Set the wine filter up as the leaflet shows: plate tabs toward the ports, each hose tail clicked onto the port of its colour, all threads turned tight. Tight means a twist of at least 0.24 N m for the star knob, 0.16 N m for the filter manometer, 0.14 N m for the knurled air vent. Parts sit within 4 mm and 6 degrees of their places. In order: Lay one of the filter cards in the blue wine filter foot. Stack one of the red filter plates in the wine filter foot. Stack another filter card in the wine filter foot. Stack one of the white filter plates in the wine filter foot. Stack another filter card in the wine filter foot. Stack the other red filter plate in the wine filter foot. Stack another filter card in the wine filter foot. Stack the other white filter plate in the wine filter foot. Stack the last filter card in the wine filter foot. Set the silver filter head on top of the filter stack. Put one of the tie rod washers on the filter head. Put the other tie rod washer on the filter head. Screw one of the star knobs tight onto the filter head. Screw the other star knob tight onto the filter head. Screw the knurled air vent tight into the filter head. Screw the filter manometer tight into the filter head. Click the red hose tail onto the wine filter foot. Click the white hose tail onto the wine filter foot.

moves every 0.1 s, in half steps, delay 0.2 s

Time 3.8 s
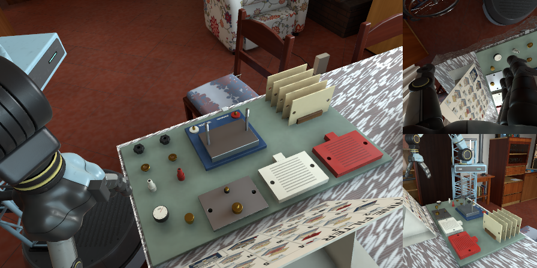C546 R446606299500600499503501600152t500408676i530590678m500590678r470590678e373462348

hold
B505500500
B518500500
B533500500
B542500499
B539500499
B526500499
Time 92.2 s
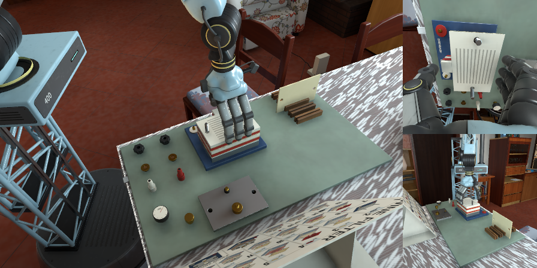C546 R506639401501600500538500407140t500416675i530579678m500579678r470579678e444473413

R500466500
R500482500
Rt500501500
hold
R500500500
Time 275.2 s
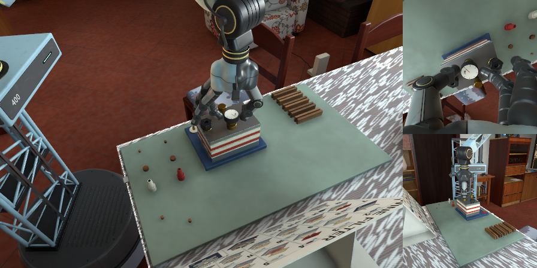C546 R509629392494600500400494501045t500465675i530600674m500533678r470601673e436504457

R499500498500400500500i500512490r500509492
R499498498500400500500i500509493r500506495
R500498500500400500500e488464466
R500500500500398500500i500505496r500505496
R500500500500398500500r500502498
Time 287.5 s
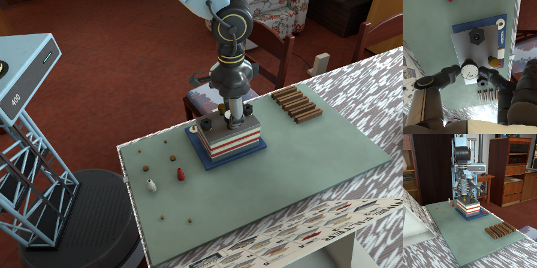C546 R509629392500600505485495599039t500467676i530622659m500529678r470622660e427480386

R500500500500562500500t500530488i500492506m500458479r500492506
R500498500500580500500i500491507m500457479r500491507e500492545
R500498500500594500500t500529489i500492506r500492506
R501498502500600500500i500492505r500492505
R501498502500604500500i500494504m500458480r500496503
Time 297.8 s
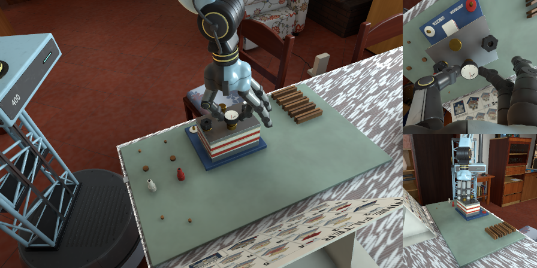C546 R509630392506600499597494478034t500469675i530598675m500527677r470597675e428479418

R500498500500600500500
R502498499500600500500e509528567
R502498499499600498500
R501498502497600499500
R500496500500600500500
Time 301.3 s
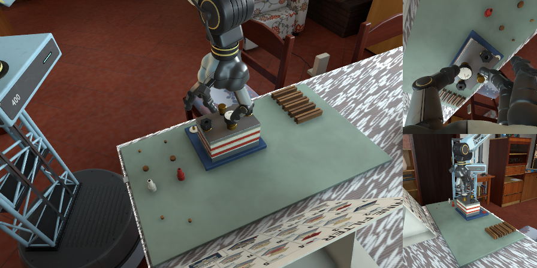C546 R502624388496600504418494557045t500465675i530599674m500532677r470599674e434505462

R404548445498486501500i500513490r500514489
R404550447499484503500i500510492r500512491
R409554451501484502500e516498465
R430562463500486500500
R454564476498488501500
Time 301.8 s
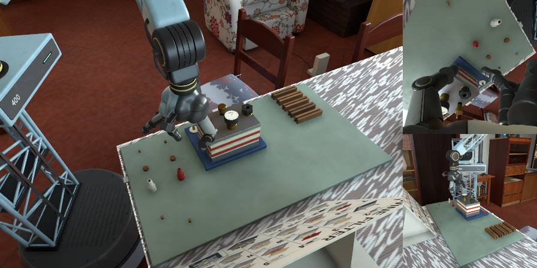C546 R477636375495600503411494545049t500463676i530622659m500535678r470623658e434500456

R479556488498492501500i500501499
R493542495498494501500
R497522499
Rr500500499
hold
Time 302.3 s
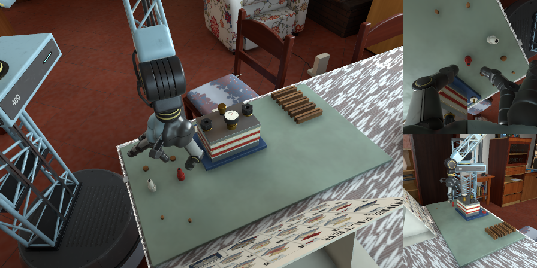C546 R469650370495600502408494538049t500463676i530624657m500535678r470624657e440504449

Rr500501499
Rr500505496
R500510500t500504500m500496500r500504496
R501532502t500507500m500493500
R503546501t500510500m500490500
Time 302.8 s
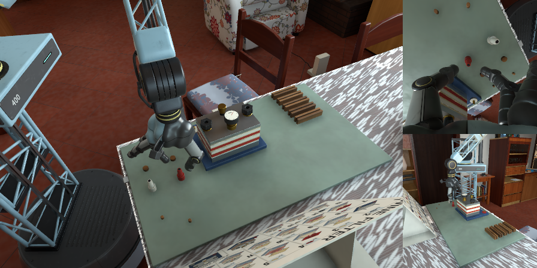C546 R469650370495600502408495538049t500463676i530625657m500535678r470624658e440505449

R502548499t500504499i500499501m500494499r500500501
R500538500t500513496i500494505m500480493r500495504e519528493
R497530499t500502500i500501500m500498500r500500501e513522496
R500518500t500503500i500501499m500497500e508514498
Rt500511497i500497502m500487496r500501499
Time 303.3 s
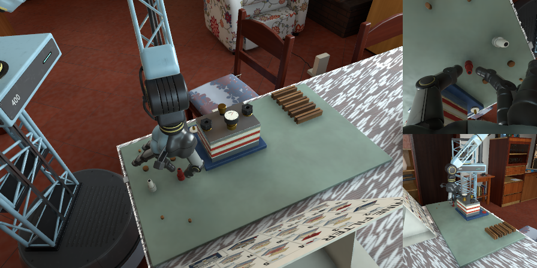C546 R469660370495600502408494538022t500474674i530622659m500519675r470622660e445511448

R500500500t500498501i500501499m500502501r500504496
Rt500498501i500502499m500506502
Rt500494502m500512504
Rt500497501m500506502
Rt500502501m500497501r500504496
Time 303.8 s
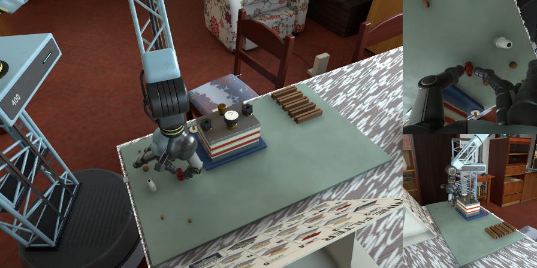C546 R469662370495600502408494538022t500475675i530624657m500521677r470620661e446513448

Rt500504501m500495500
R500500500500498500500m500494499
Rt500505500m500494500
Rt500506500m500495500
Rt500506499m500495500
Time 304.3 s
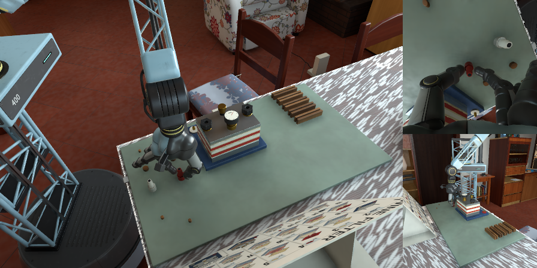C546 R469662371495600502407495537019t500477676i530625657m500519678r470620661e445513448

R500500500500498500500t500506500m500494500
Rt500505498i500499501m500491497
R500490500t500516493i500495504m500475488r500501499
R500472500500502500500t500526486i500493506m500461476r500498502
R500440500t500528485i500493506m500458473r500494504
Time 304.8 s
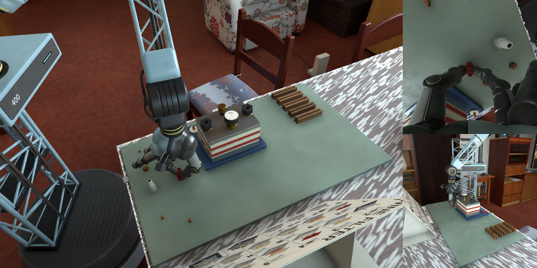C546 R469662371495600502407494536010t500482676i530625657m500515679r470620661e445513447

R500410500t500528485i500492506m500457473r500493505e461444515
R500384500501498502500t500527486i500492506r500493505e449434519
R500372500501494502500i500492506r500492505e439428521
R509368509500492500500i500492505r500492505e435430526
R519374524500492500500i500492505r500493504e434440533
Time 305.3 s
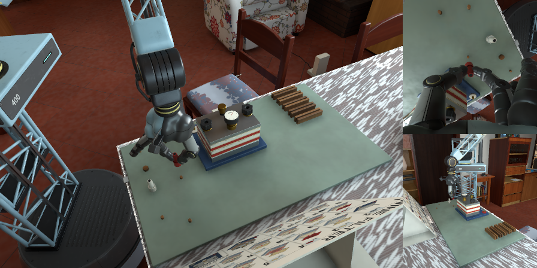C546 R469642371495600502407494536007t500484675i530613666m500514678r470611668e438502450

R539398552501492502500r500493504
R560434580501492502500i500493504
R576468599501492502500r500495502
R580492608501494502500
R583504609500494500500i500497501r500497501
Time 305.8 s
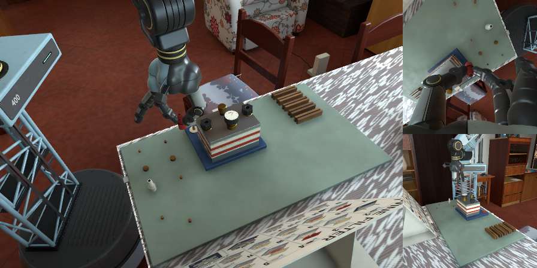C546 R478617382495600502405495529007t500484675i530603673m500514678r470601674e423489459

R581508609500494500500r500496502e498538550
R581506609500492500500i500498501e501540547
R580506608502492499500i500496501e504540540
R579514606502492499500
R577528602502492499500
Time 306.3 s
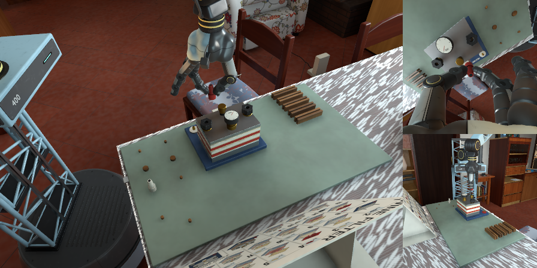C546 R499618409494600501403494524007t500484675i530598675m500514678r470595676e421497472

R567556590501492497500
R548590565501492497500
R527610536502494499500e535568512
R513610513502494499500e534562505
R503590501e526548503
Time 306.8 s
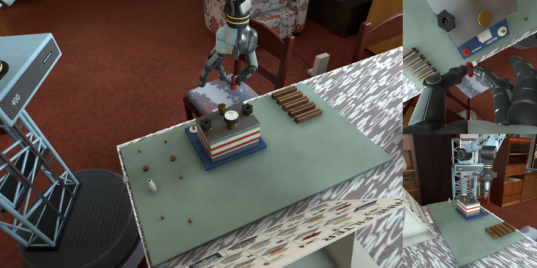C546 R515631431493600500402494517007t500484675i530594676m500514678r470594677e426510479

R498566496503496496500
R498540496
hold
R499502498
hold
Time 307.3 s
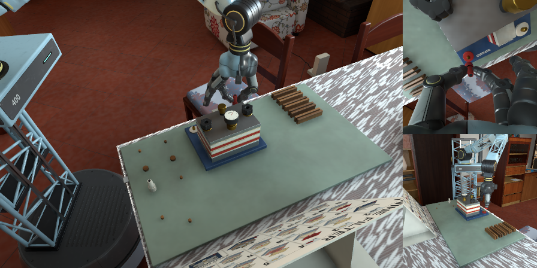C546 R516649432494600501401494514007t500484675i530594676m500514678r470594677e432522479

hold
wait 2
R500508487500500504500
R502518477500500509500
R503526479
R500526491
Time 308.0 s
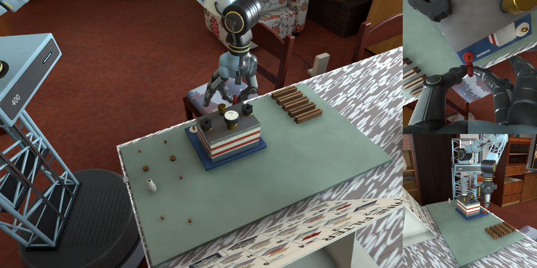C546 R515649431494600501401493514007t500484675i530594676m500514678r470594677e433522479

R498522501500500500500
R500522500
R500524500
R500522500
R500522500
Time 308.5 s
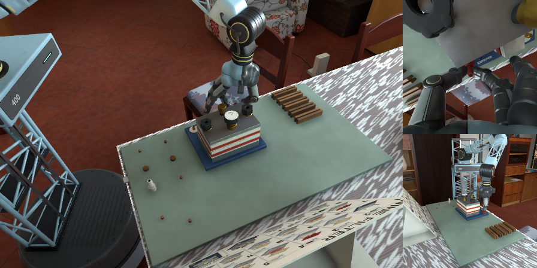C546 R516655429490600501401490514007t500484675i530594676m500514678r470594677e437527477

R498520501
R500512500
R500506500
R500500500
R500494500
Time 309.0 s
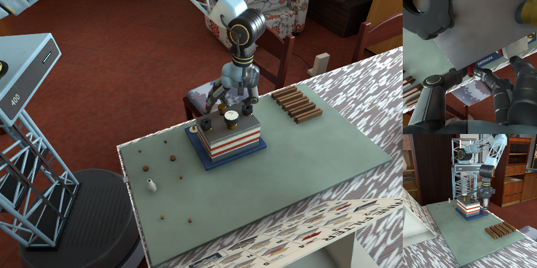C546 R516656429490600501402490514007t500485674i530594676m500514677r470594677e437527476

R500492500
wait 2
Rt500514494m500477489
Rt500501500m500499500
R500494500500498500500t500499500m500501500
hold
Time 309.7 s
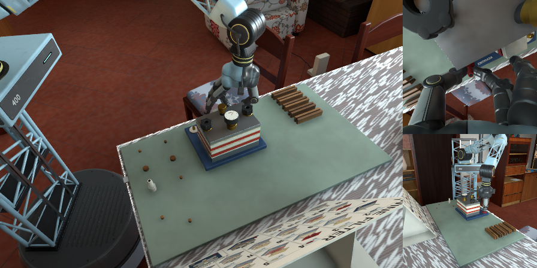C546 R516656429490600501402490514007t500484675i530594676m500514678r470594677e437527476

Rt500500499m500499499
R499494498t500499499i500502499m500500499r500502499
R497476499t500495499i500504498m500504499r500504498e492492506
R498450501500502500500t500490500i500516491m500509499r500516491
R501414502i500520489r500519489
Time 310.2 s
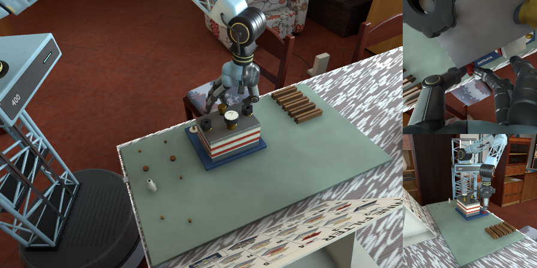C546 R516655429490600501401490513013t500481675i530595676m500518679r470595677e437526476

R501386497t500494501i500517490m500505500r500519488
R494370492500500500500i500515490r500515489e461428497
R483374484i500510492r500511492e459432498
R457404459500500500500i500508494r500507494
R430440430500500500500
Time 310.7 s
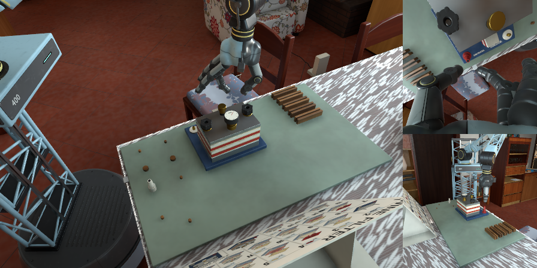C546 R515632428491600501401491514030t500472675i530617664m500526678r470617663e430513477

R410478408i500502498r500502498
R406502404498500501500
R405516402498500501500
R403516403e493468472
R402516401e497470468
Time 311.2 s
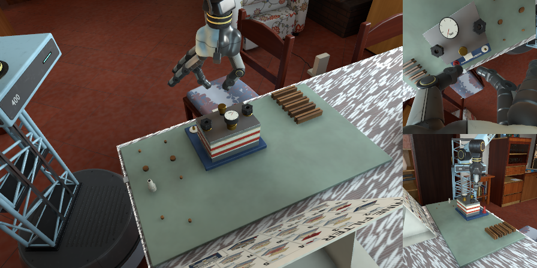C546 R498619411492600502401492514030t500472676i530624657m500526678r470624657e421497472

R403518403498500501500e501472462
R405516402e504472454
R402516401500502500500e508474449
R403516403
R406524404497500499500
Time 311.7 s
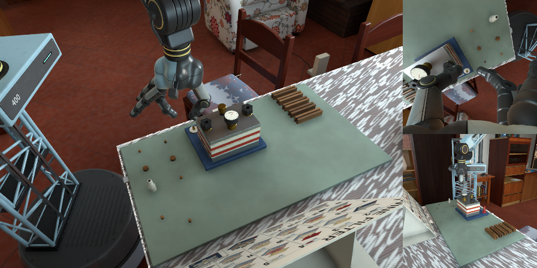C546 R474624388493600502401493514030t500472676i530624657m500526678r470624657e421489462

R414548413
R426574427498500501500
R452592452e561540443
R474592475e559548457
R489574492499500498500e546544475
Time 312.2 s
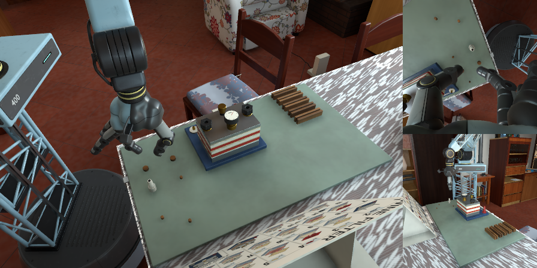C546 R451634365494600501401494514030t500472676i530624657m500526678r470624657e427486444

R497552499e530530483
R499528498e514516493
Re504504498
R500500500
hold
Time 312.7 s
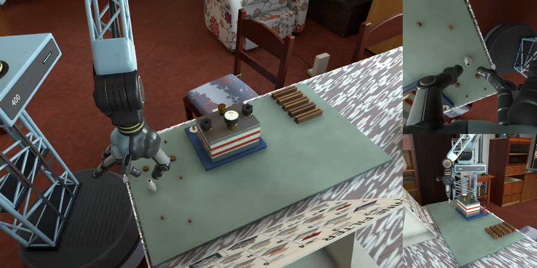C546 R448650362494600501401494514030t500472676i530624657m500526678r470624657e438495437

hold
R501522502
R501542502t500505499i500498502m500493498r500498502
R500550500t500501500i500501500m500500501r500501500
R502542499t500503499i500500501m500495499r500499501
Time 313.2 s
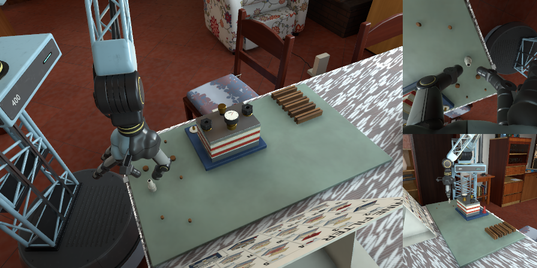C546 R448651362495600501401495514030t500472676i530624657m500526678r470624657e438496437

R500532500500500500500t500509497i500494505m500487496r500495504
R500524500t500500501i500499500m500501501r500500499
R500514500t500498501i500502498r500505496
Rm500508503r500505496
Rr500505496
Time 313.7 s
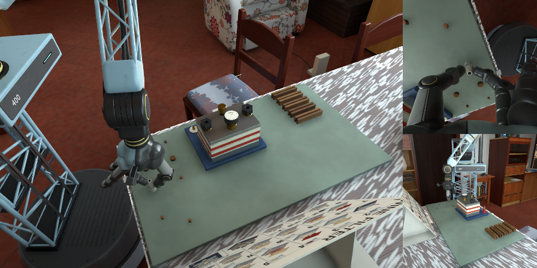C546 R448661362494600501401494514014t500478674i530618663m500516675r470618663e444503433

Rr500504496
Ri500504496m500501500r500503497
Rt500503500i500503498m500496500r500502498
Rt500504500m500494500
R500500500500498500500t500504500
Rt500504501m500494500
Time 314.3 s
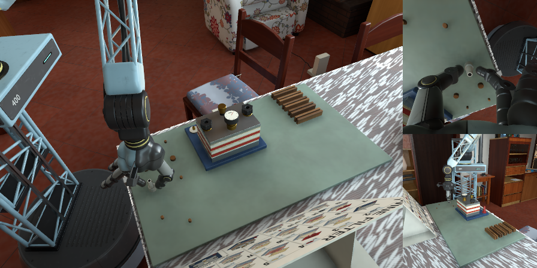C546 R448662362494600501401494514026t500474676i530623659m500523678r470622659e444503433

Rt500504501m500494500
Rt500505500m500494500
R500500500500498500500t500503500m500498500
Rt500511495i500497503m500483492r500501499
R500490500t500521490i500493506m500468482r500498502
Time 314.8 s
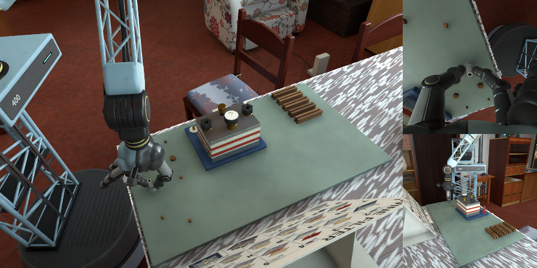C546 R448662362494600501401494513012t500480676i530625657m500515679r470622660e444503433

R498474501500504500500t500529484i500493506m500457472r500494505
R500450500500500500500t500528485i500492506m500459474r500492506
R500424500500492500500i500492506m500459474r500492506e459450525
R511416517500480500500t500527487i500492506r500494504e446442540
R525424550500468500500i500492505r500498501e438446555
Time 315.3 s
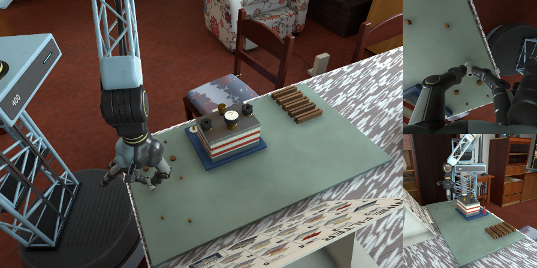C546 R448657362494600501401494513007t500483675i530618663m500513677r470616665e441499434

R542444580500460500500i500492505e440458568
R553462599500460500500i500492505r500502498
R558476608500460500500i500492505
R559480609500460500500i500492504
R557480610500462500500
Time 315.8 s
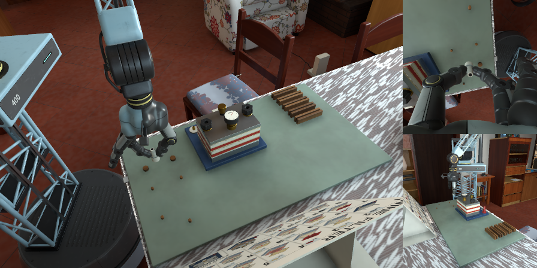C546 R455641376495600499401495487007t500483675i530606671m500513677r470604673e427487448

R557480610500462500500
R556490608501462502500i500496501e468506556
R554506605501462502500e481518552
R545530587500470500500
R531554558502480499500
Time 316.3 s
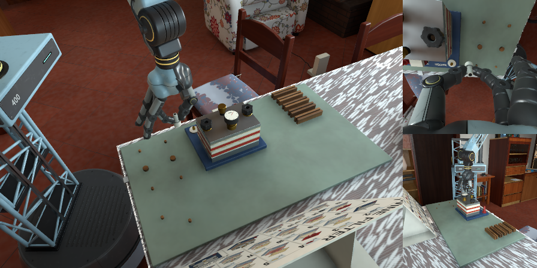C546 R470636403495600497411494454007t500483675i530597675m500513677r470602674e416485464

R515562530502490499500
R507554510502496499500
R502534504
hold
R498502496
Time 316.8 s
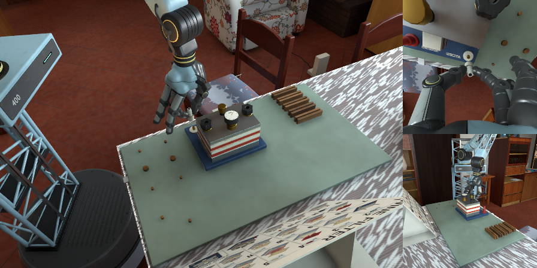C546 R477647417495600496420493440007t500483675i530594676m500513677r470602674e420494470

hold
hold
R507510492498500501500
R513518485496500502500
R512524488
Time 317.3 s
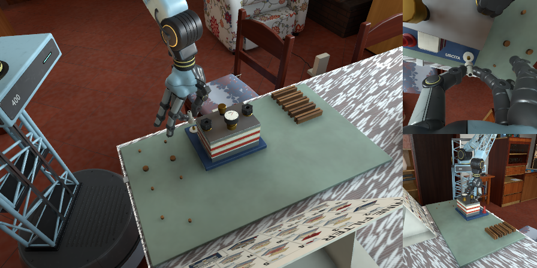C546 R477649417495600497420494440007t500483675i530594676m500513677r470602674e421494469

R506524495
R499522498
R499522498
R500524500
R500522500
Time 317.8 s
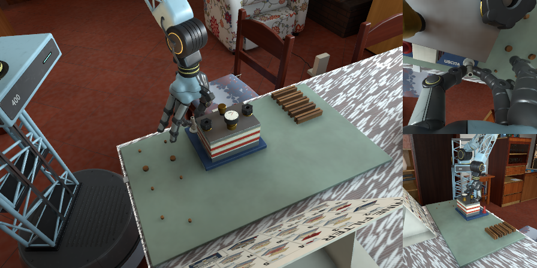C546 R479654415494600495420492440007t500483675i530594676m500513677r470602674e425499469

R500522500
R500518500
R500512500
R502506499e501508506
R502498499
R500494500
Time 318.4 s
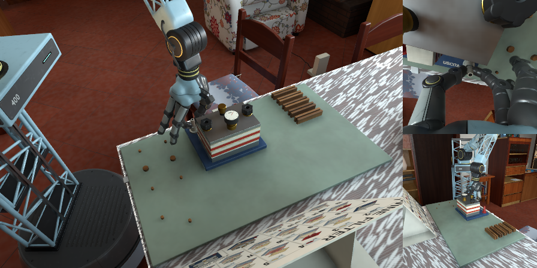C546 R479656415495600495420493440007t500483675i530594676m500513677r470602674e426500469

R500492500
hold
hold
Rt500514494m500477489r500503498
Rt500499500m500499500r500501500
Rm500501500
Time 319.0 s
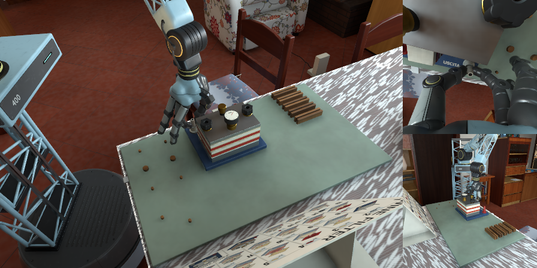C546 R479656415494600495420493440007t500483675i530594676m500513677r470602674e426501469

R502496499501498502500
Rt500500499m500499499
R500496500500498500500t500499500i500502499m500500499
R498480501500500500500t500495500i500507497m500505499r500505497
R497460499500502500500t500489500i500515492m500510499r500513491
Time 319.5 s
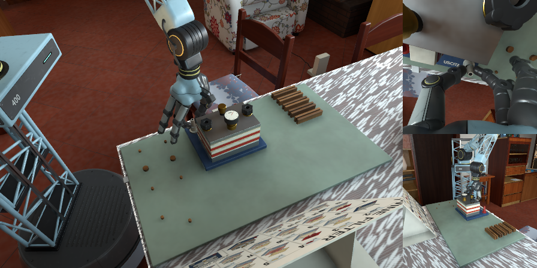C546 R479655415494600495421492440013t500481675i530594676m500517678r470602674e426500469

R495444498t500487501i500521488m500513500r500511493
R491436500t500487500i500519488m500512500r500514489
R485432501t500488500i500515489m500511500r500510492
R482432500t500488500i500509493m500511500r500510491
R481432498t500487500i500506495m500512500
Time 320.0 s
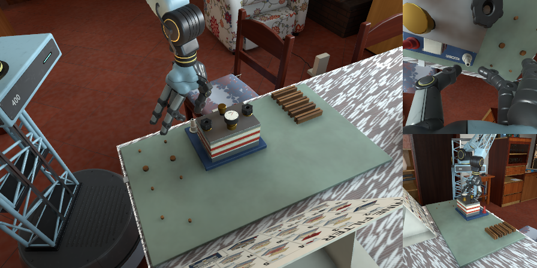C546 R478643415494600496420493440039t500468676i530617663m500530678r470616664e420493469

R479434497t500487500m500512500r500504496
R479434499t500487500m500512500e453464505
R479434499t500487500i500501499m500512500e451466504
R479434499t500487500m500512500e451464500
R479434499t500487500m500512500
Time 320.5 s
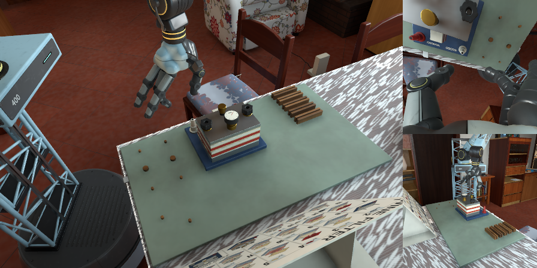C546 R473626414494600496420493440074t500450676i530624657m500547678r470624657e408482469

R481434498t500487500m500512500
R481438498t500487500m500512500
R484448499t500487500m500512500
R487460500t500487500m500511500
R494480501t500488500m500511500
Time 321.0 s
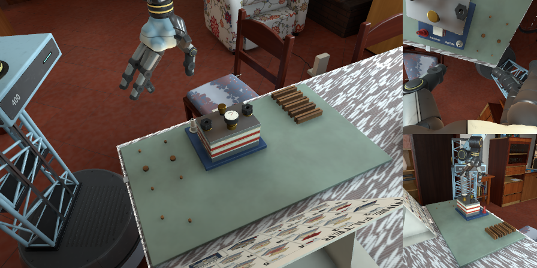C546 R467610414495600496420493440110t500432676i530624657m500565678r470624657e395472467

R497492499t500489500m500511500
Rt500489500m500512500
Rt500489500m500511500
Rt500493501m500509500
hold
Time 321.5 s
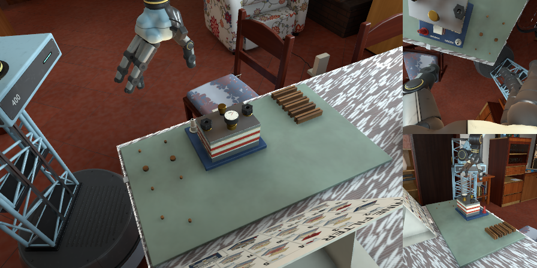C546 R466606414494600496420492440145t500415676i530624657m500584678r470624657e390469466

Rt500497500
R500500500
Rt500498499
hold
hold
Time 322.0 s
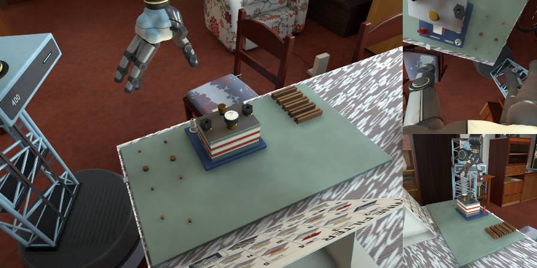C546 R466606414494600495420492440152t500408676i530624657m500591678r470624657e391469466

hold
hold
hold
hold
hold
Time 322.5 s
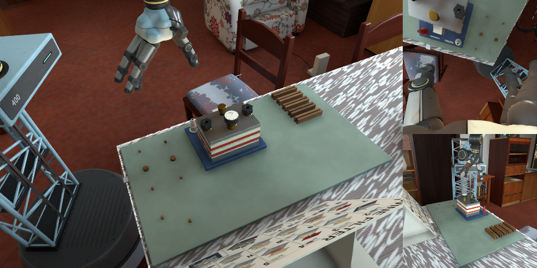C546 R466606414494600495420492440152t500407676i530624657m500591678r470624657e391469466

done
